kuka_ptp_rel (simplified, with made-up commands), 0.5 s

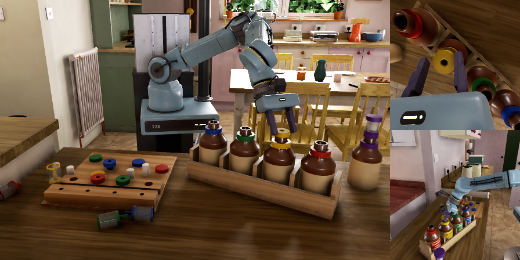R joints -55 63 -69 81 -84 -55 -27, 721 240 183, 55 12 -82, 22 -97 1, 45. Torso joints 467. Base. Camera 1453 -63 464, -93 13 -35, 13 99 1

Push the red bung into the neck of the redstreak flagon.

PTP_REL {A1 -0.98, A2 -3.15, A3 -2.80, A4 4.70, A5 -0.19, A6 -1.58, A7 -1.28}
SET_torso({t1 -0.8})
